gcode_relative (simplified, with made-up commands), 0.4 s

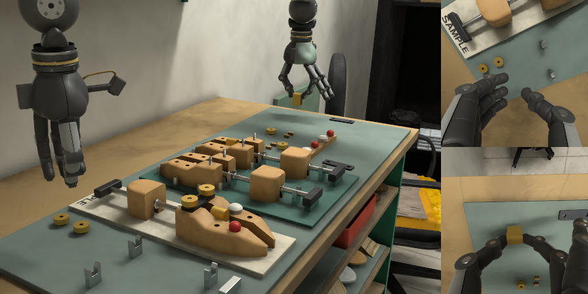R 617 -504 979, 0 0 -100, -100 -6 0, 18, tips 0 -18 145, 23 91 139, 0 18 146, -23 92 138. L 597 349 1039, 0 0 -100, -88 47 0, 20, tips 0 19 145, 23 -18 147, 0 -18 147, -23 -18 147. Base. Camera 52 790 1320, 51 -79 -34, -84 -54 1

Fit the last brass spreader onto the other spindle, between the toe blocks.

T1 G91 G1 X-6.6 Y92.7 Z43.3 A-0.1 B-0.1 C-0.5 S4.0
T1 M100 (index) 0.0 -0.5 0.7
T1 M100 (ring) 0.0 -4.7 3.3
T2 G91 G1 X-0.4 Y0.3 Z0.1 A0.0 B0.0 C0.0 S19.4
